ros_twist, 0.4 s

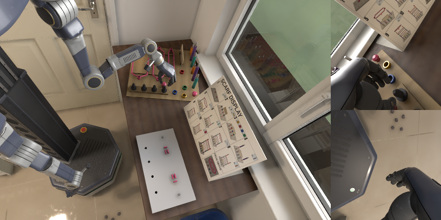R 66 -225 464, -81 12 -58, 50 -38 -78, 96, tips 15 -12 123, 21 106 124, 4 106 125, -13 107 122, -28 104 102. L 475 359 835, 0 0 -100, -100 4 0, 29, tips 15 -25 124, 21 -68 125, 4 -69 125, -12 -69 122, -27 -71 109. Base. Camera 524 -324 1656, -1 53 -85, 97 21 12

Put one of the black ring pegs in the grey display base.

right_twist: {linear: {x: 0.000, y: 0.000, z: 0.000}, angular: {x: 0.00, y: 0.00, z: 0.00}}
right_gripper: {position: 0.096}
right_thumb: {thumb_x: 0.000, thumb_y: 0.000, thumb_z: 0.000}
right_index: {index_x: 0.000, index_y: 0.000, index_z: 0.000}
right_middle: {middle_x: 0.000, middle_y: 0.000, middle_z: 0.000}
right_ring: {ring_x: 0.000, ring_y: 0.000, ring_z: 0.000}
right_little: {little_x: 0.000, little_y: 0.000, little_z: 0.000}
left_twist: {linear: {x: 0.000, y: -0.007, z: -0.050}, angular: {x: 0.00, y: 0.00, z: 0.00}}
left_gripper: {position: 0.029}
left_thumb: {thumb_x: 0.000, thumb_y: 0.000, thumb_z: 0.000}
left_index: {index_x: 0.000, index_y: 0.000, index_z: 0.000}
left_middle: {middle_x: 0.000, middle_y: 0.000, middle_z: 0.000}
left_ring: {ring_x: 0.000, ring_y: 0.000, ring_z: 0.000}
left_little: {little_x: 0.000, little_y: 0.000, little_z: 0.000}
cmd_vel: {linear: {x: 0.000, y: 0.000}, angular: {z: 0.000}}
